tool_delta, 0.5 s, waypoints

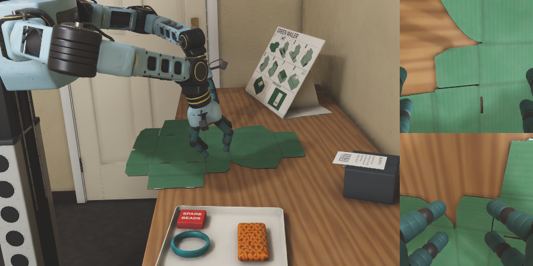R 18 450 1128, 24 95 18, -97 24 2, 38, tips 19 -27 131, 19 27 131, -19 27 131, -19 -27 131. L 15 444 1487, 23 95 -20, -7 -19 -98, 112, tips 19 66 131, 19 -66 131, -19 -66 131, -19 66 131. Base. Camera 534, -2 34 94, 100 5 0

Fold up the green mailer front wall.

R442601498498508500499t500500500i500500500m500500500r500500500 L434567532519475496500m500500500 B500500500
